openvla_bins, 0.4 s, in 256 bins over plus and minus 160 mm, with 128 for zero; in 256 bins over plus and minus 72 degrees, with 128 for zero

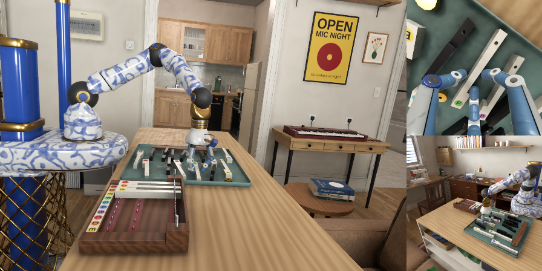R -27 117 956, -9 97 21, -99 -6 -11, 30, tips 0 -23 147, 20 11 146, -20 11 146. Base. Camera 1209, 8 -97 -22

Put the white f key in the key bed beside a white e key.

128 129 128 128 128 128 43 128 132 127 126 127 128 130 127 128 128 128 128
